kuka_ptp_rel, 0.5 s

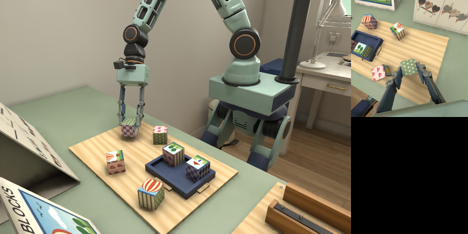R joints 59 27 28 124 36 27 -102, 465 -146 72, 40 28 -87, 58 -81 0, 44. Torso joints 303. Base. Camera 860 475 453, -62 -64 -46, -71 71 -2

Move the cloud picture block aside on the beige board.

PTP_REL {A1 -0.22, A2 1.56, A3 -0.12, A4 0.25, A5 -0.05, A6 -1.38, A7 -0.60}
GRIP(31.9)
